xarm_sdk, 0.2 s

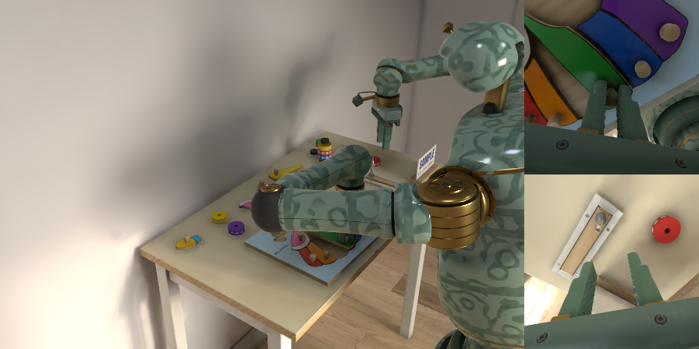R 502 -322 124, 0 -1 -100, 74 -67 1, 36. L 405 50 38, 0 1 -100, -77 -63 -1, 13. Base. Camera -117 1014 826, 55 -68 -49, -78 -62 -3
right.set_servo_cartesian([501.8, -322.2, 123.8, 179.5, 0.6, 47.6])
right.set_gripper_position(276)
left.set_servo_cartesian([404.8, 49.8, 38.1, -179.6, 0.2, -50.8])
left.set_gripper_position(98)
base.move(0.0, 0.0, 0.0)

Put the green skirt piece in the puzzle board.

right.set_servo_cartesian([501.8, -322.0, 123.9, 179.5, 0.6, 47.6])
left.set_servo_cartesian([404.9, 49.9, 34.8, -179.6, 0.1, -50.8])
left.set_gripper_position(70)
